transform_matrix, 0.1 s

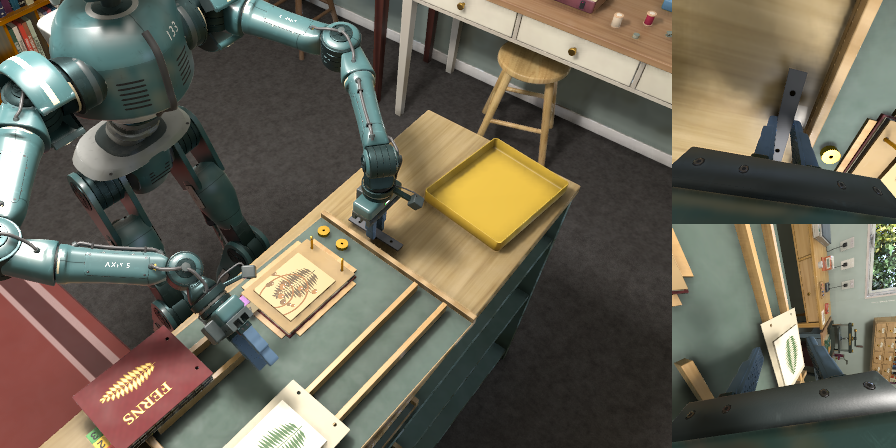R 652 -253 101, 87 0 -50, 50 0 87, 60. L 584 158 27, 0 1 -100, 0 -100 -1, 20. Base. Camera 1084 -568 1085, -42 49 -76, 76 64 0
right matrix: -0.003 0.499 0.867 0.652 1.000 0.002 0.003 -0.253 0.000 0.867 -0.499 0.101; gripper: 0.060
left matrix: 1.000 0.001 -0.004 0.584 0.001 -1.000 0.005 0.158 -0.004 -0.005 -1.000 0.027; gripper: 0.020
base: 0.000 0.000 0.000

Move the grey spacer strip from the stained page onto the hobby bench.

right matrix: -0.003 0.499 0.867 0.652 1.000 0.002 0.002 -0.252 -0.001 0.867 -0.499 0.101
left matrix: 1.000 0.000 -0.004 0.584 0.000 -1.000 0.005 0.158 -0.004 -0.005 -1.000 0.018; gripper: 0.017
